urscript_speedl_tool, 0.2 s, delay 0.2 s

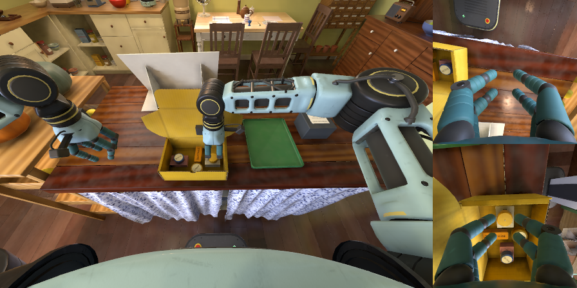R -6 432 289, 1 100 0, -2 0 -100, 29, tips 19 -22 131, 19 23 131, -19 22 131, -19 -23 131. L -331 358 233, -2 100 0, -98 -2 -17, 25, tips 19 21 131, 19 -21 131, -19 -21 131, -19 21 131. Base. Head -1 54. Camera 1425, 0 81 59, 100 0 0

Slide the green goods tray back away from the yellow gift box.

speedl(in_tool([0.246, -0.018, -0.008, 0.00, -0.01, 1.42]), a=5) # right
rq_move(100) # right
set_thumb([0.000, -0.066, 0.000]) # right
set_index([0.000, 0.073, 0.000]) # right
set_middle([0.000, 0.069, 0.000]) # right
set_ring([0.000, -0.074, 0.000]) # right
speedl(in_tool([0.000, 0.000, 0.000, 0.00, 0.00, 0.00]), a=5) # left
rq_move(197) # left
set_thumb([0.000, 0.000, 0.000]) # left
set_index([0.000, 0.000, 0.000]) # left
set_middle([0.000, 0.000, 0.000]) # left
set_ring([0.000, 0.000, 0.000]) # left
set_base([0.000, 0.000, 0.00])
set_head([0.00, 0.00])
